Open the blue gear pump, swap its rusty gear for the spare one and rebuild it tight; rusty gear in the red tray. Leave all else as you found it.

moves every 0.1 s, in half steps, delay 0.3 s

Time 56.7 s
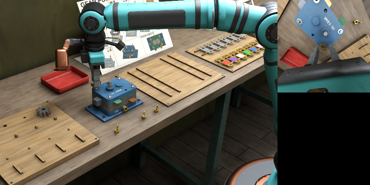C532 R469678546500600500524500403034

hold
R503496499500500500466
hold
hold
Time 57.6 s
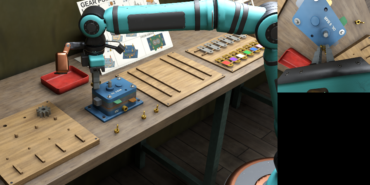C532 R470681546500600500524500403014

R503498499500382500500
R503498499500380500500
R503498499500380500500
R503498499500380500500
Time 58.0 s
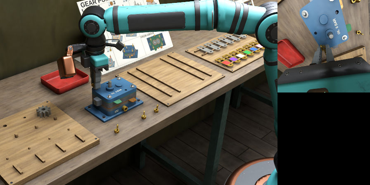C532 R470681546500600500557500418014

R503498499500378500500
R503498499500378500500
R503498499500378500500
R503498499500378500500
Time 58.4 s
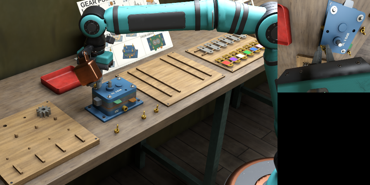C532 R470681546500600500597500474014

R503498499500378500500
R503498499500380500500
R503496499500386500500
R501492498500418500500
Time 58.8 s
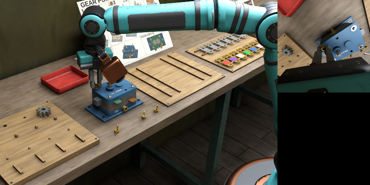C532 R470681546500600500589500545014

R501488498
hold
hold
hold
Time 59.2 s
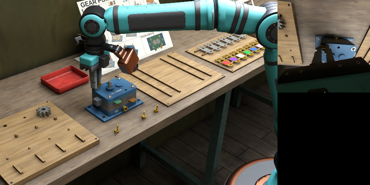C532 R470680546500600500544500590014

hold
R508472494500506500500
R517452487500514500500
R546444465500540500500
R572458442500566500500
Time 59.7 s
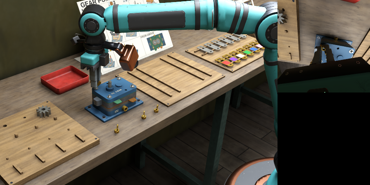C532 R469679546500600500538500593014

R593484424500586500500
R599512419500594500500
R598540421500592500500
R592560428500586500500
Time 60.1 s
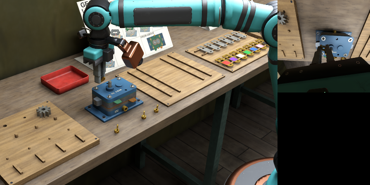C532 R475672542500600500555500583014

R578580438498574499500
R563596452498558499500
R543606468498540499500
R525602481500524500500
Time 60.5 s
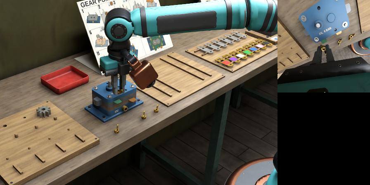C532 R491678529500600501590500543014

R514578490
R506552496
R504526499
R502510501
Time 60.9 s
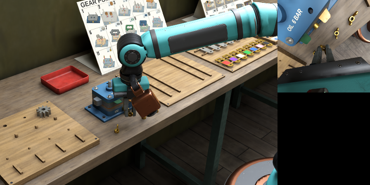C532 R500697522500600500599500515014

hold
hold
hold
hold
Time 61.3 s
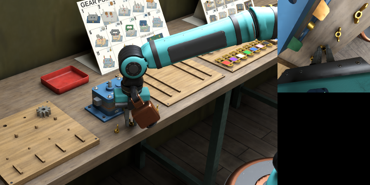C532 R500702522500600500599500515014

R501498503
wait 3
R500498500500500500518
hold
hold
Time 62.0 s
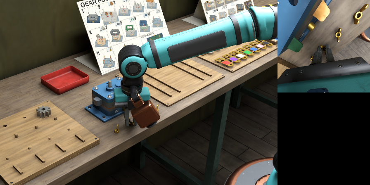C532 R500702522500600500599500515014

hold
R503494499
R503472499
R502444501
R501412504500504500500
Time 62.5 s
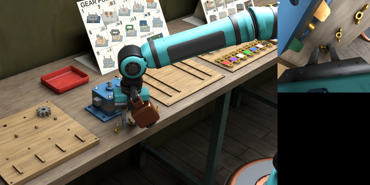C532 R500702522500600500599500515032

R496390511500512500500
R487380527500530500500
R475384549499550502540
R460406575500576500540
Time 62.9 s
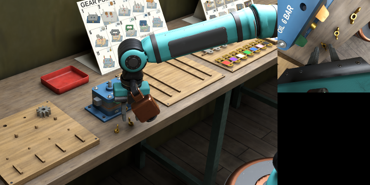C532 R500695522500600500599500514032

R449434595500596500540
R442470609500610500540
R442504609500610500538
R457542583502584501500
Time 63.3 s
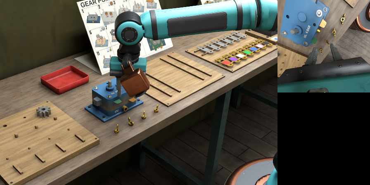C532 R496675529500600500599500489053

R475570550502550501500
R491582520502522501500
R500580506
R502562501
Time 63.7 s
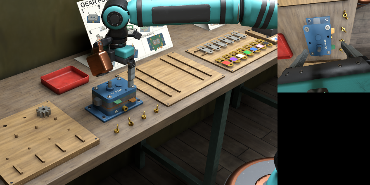C532 R486676547501600499573499431110

R503542499
R503520499
hold
hold
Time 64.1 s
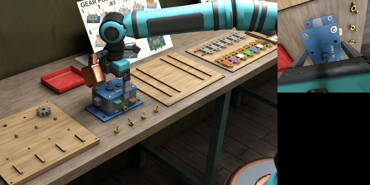C532 R485688549500600500569500427110

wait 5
R503496497
hold
hold
hold
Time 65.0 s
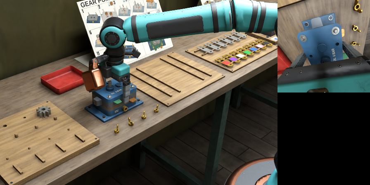C532 R485691549500600500569500427110

R503498499500500500460
R503498499500500500460
R503498499500500500460
R503498499500500500490
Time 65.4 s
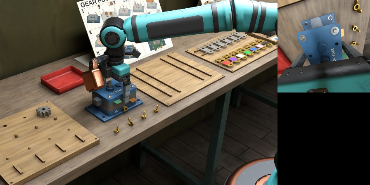C532 R485690549500600500569500427108

R503494499500500500490
R503472499500500500490
R503448499
R503422499
R503410499
R501400498
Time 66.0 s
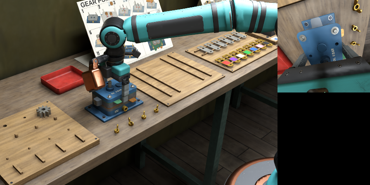C532 R485690549500600500569500427098

R504402501
R514408509
R525422519
R543448536
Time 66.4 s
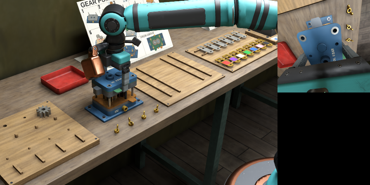C532 R485678549500600500569500427098

R557474551
R567498558
R569510559
R567518558
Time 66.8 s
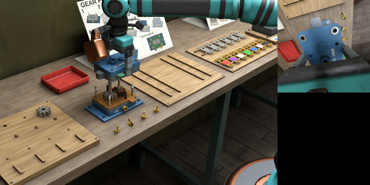C532 R488665552500600500569500427098

R567522558
R567526558
R567528558
R566530556
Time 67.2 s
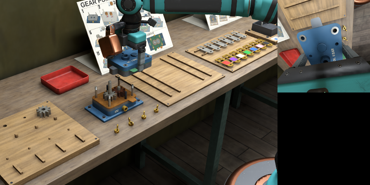C532 R500668563500600500569500427098

R564532555
R562536553
R561540552
R555546548
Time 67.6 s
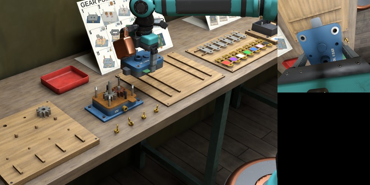C532 R510674572500600500569500427098

R550552544
R538562532
R525566519
R513558506
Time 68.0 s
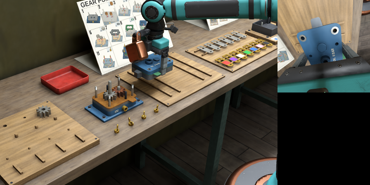C532 R520682582500600500569500427098

R506542502
R503518499
hold
hold
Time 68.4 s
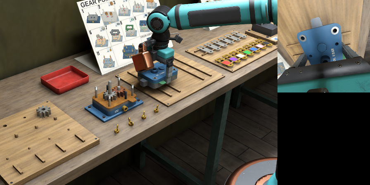C532 R525694586500600500569500427098

hold
R503500499500500500512
hold
hold
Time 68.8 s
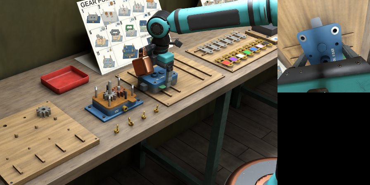C532 R525697586500600500569500427098

hold
R503482499
R503452499
R501420498
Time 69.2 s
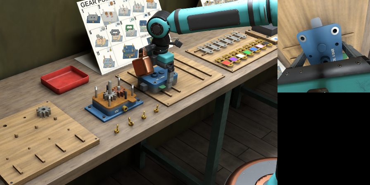C532 R525697586500600500569500427110

R497396495
R478392478500506500500
R450406449500514500500
R421430423500520500460
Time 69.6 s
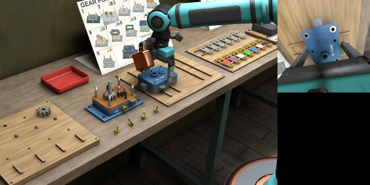C532 R525689586500600500569500427110

R401454405500524500460
R393474398500526500460
R390488395500526500476
R391506398499526502500
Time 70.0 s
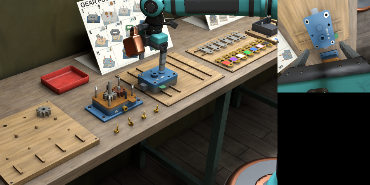C532 R515674578500600500563500422091

R395526399499526502500
R414550418499522502500
R445574445
R475578473
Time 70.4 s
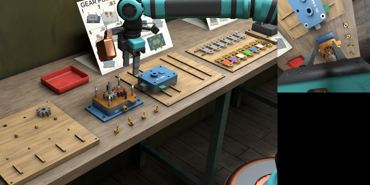C532 R497673560501600500550500413056

R495564490
R501540498
R503520499
hold
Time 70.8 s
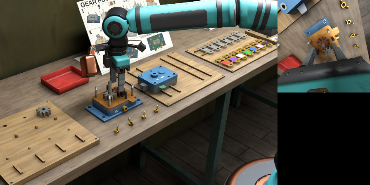C532 R487685552500600500543500410056

hold
hold
R502498501500500500460
R502498501500500500460
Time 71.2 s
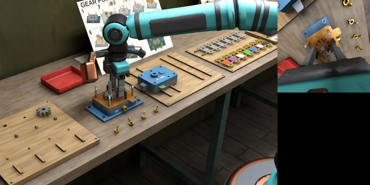C532 R487689551500600500543500410056

R501498498500500500460
R501498498500500500490
R501494498500500500490
R503472499500500500490
R503448499
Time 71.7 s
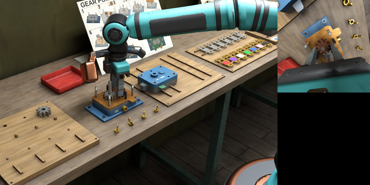C532 R487689551500600500543500410045

R503426499
R499418502
R480422516500492500500
R453434533500484500500
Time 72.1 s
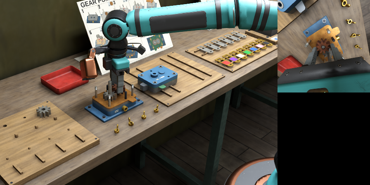C532 R487684551500600500543500410045

R423466554500472500500
R400500570500464500500
R387526578500460500500
R383540583500458500500
